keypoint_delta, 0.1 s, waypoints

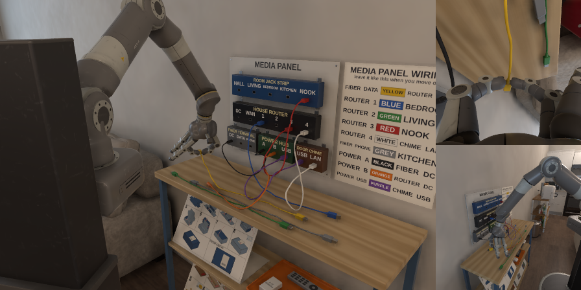R -87 495 1332, -14 94 33, -96 -5 -28, 8, tips 0 -17 158, 30 126 156, 0 14 161, -30 113 167. Base. Camera 582, -1 33 95, 100 3 0

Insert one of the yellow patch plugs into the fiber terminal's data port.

R512492490511500500525500513t500507495i500500500m500488493r500503497
